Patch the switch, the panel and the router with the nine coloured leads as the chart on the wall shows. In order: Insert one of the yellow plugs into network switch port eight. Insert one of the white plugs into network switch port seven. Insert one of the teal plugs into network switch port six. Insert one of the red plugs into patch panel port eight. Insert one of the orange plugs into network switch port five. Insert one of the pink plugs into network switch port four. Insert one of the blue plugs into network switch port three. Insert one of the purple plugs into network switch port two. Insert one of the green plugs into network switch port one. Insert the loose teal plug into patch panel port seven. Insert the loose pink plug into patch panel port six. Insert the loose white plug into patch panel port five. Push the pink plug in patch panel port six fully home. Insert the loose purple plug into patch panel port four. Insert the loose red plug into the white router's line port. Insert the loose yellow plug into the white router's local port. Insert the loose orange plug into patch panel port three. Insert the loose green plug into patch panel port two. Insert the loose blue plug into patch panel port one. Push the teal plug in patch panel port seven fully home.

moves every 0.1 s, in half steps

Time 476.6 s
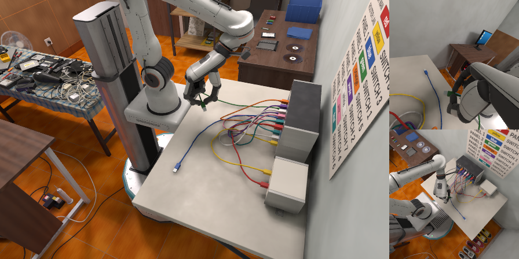C546 R498639416499598480402495480000t525552655i527581657m509564589r486561579l469559573e437549472

R566490537499466498500
R572494539496464497500
R575498538496464495500
R574502536495466494500
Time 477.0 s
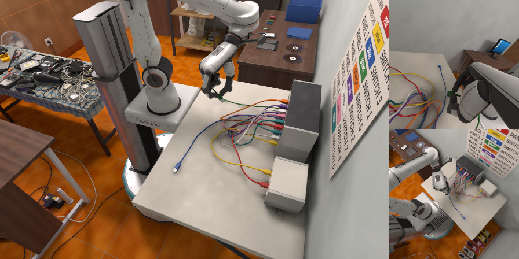C546 R512638424504597477409494458000t525552655i527581657m509564589r486561579l469559573e440548468

R578502534494466492500
R582502532493464490500
R582504528492464488500
R584504524491466486500
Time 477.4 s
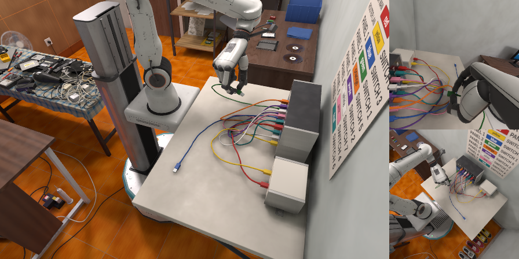C546 R533639432517595473425495434000t525552655i527581657m509564589r486561579l469559573e445548467

R589506515491468485500
R591512501490470483500
R591514490490474483500
R589512482491480482500
